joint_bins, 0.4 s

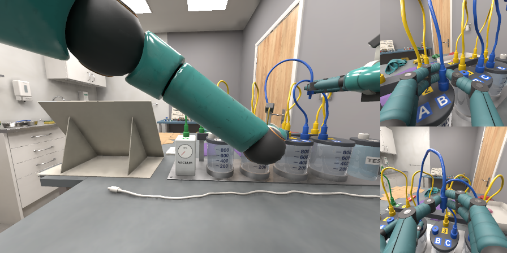R joints 93 80 -92 109 -29 -32 -147, 652 -231 300, 94 35 0, 35 -93 10, 6, tips 0 -12 144, 12 11 146, -12 12 146. L joints 103 13 -111 69 -8 -59 -144, 683 -132 170, 94 -33 0, -33 -94 -9, 7, tips 0 11 144, 12 -13 146, -12 -13 146. Torso joints 477. Base. Camera 197 22 240, 96 24 -14, 24 -97 0

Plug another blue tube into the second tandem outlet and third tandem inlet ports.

127 127 128 127 127 128 129 0 128 128 128 128 128 128 128 128 128 127 128 128 128 131 131 127 0 128 128 128 128 128 128 128 128 128 129 128 128 128
